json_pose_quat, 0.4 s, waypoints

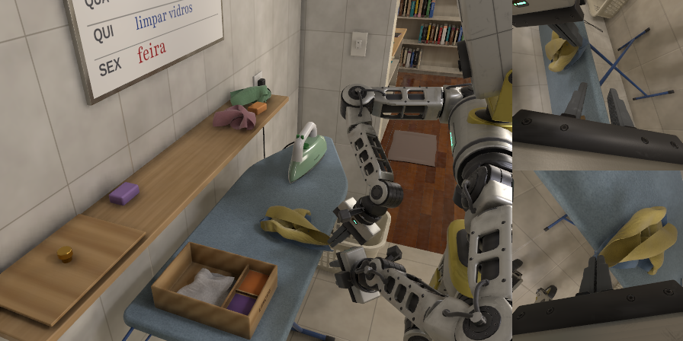R 344 47 925, 54 -2 -84, 76 -42 50, 1. L 311 176 938, 49 -59 -64, -47 44 -77, 35. Base. Camera 236 941 1653, 30 -81 -50, -94 -33 -2
{"right": {"position": [0.344, 0.047, 0.925], "rotation": [0.162, 0.809, 0.515, 0.230], "gripper": 0.001}, "left": {"position": [0.311, 0.176, 0.938], "rotation": [0.126, -0.340, 0.839, -0.405], "gripper": 0.035}, "base": [0.000, 0.000, 0.000]}

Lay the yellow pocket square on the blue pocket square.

{"right": {"position": [0.339, 0.050, 0.920], "rotation": [0.161, 0.808, 0.518, 0.231], "gripper": 0.000}, "left": {"position": [0.311, 0.178, 0.937], "rotation": [0.129, -0.339, 0.839, -0.405]}}
